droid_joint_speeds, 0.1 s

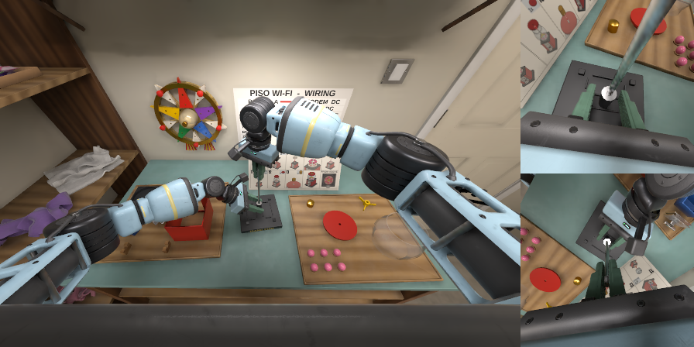R joints 97 5 -83 67 83 -94 -86, 526 5 227, 0 0 -100, 54 84 0, 7. L joints 71 25 -83 72 107 -39 -59, 526 4 57, 10 -76 -64, -99 -14 0, 38. Torso joints 499. Base. Head 0 44. Camera 121 0 627, 72 0 -70, 0 -100 0

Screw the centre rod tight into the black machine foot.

[-0.05, -0.02, 0.08, -0.02, -0.08, -0.06, 1.95, 1.00, 0.00, 0.00, 0.00, 0.00, 0.00, 0.00, 0.00, 0.65, 0.000, 0.000, 0.000, 0.00, 0.00, 0.00]
